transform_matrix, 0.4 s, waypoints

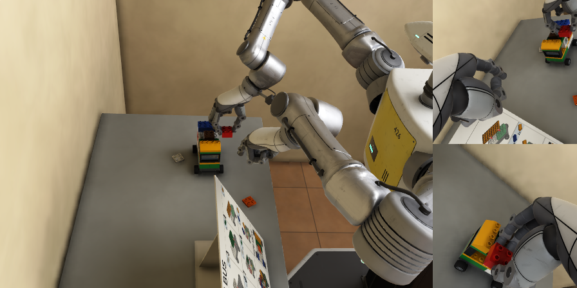R 514 -226 161, 0 0 -100, 100 3 0, 25, tips 15 29 134, 26 70 135, 7 70 135, -11 47 60. L 456 78 296, 0 0 -100, -82 57 0, 0, tips 27 -85 102, 31 -119 131, 5 -44 70, -11 -41 63. Base. Camera 642 878 1076, -7 -75 -66, -100 4 6
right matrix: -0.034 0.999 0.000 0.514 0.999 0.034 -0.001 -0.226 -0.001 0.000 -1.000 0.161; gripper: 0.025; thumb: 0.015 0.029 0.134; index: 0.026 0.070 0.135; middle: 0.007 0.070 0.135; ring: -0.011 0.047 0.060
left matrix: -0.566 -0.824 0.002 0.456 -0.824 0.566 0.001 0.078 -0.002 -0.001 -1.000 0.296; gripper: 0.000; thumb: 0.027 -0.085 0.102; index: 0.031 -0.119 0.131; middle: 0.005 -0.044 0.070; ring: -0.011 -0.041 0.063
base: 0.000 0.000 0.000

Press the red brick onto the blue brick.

right matrix: -0.057 0.998 0.006 0.563 0.998 0.056 0.003 -0.287 0.003 0.006 -1.000 0.156; gripper: 0.011; thumb: 0.019 0.063 0.120; index: 0.023 0.053 0.129; middle: 0.006 0.054 0.127; ring: -0.011 0.046 0.060
left matrix: -0.566 -0.824 0.002 0.456 -0.824 0.566 0.002 0.078 -0.002 0.000 -1.000 0.296; thumb: 0.027 -0.085 0.103; index: 0.031 -0.118 0.131; middle: 0.006 -0.043 0.070
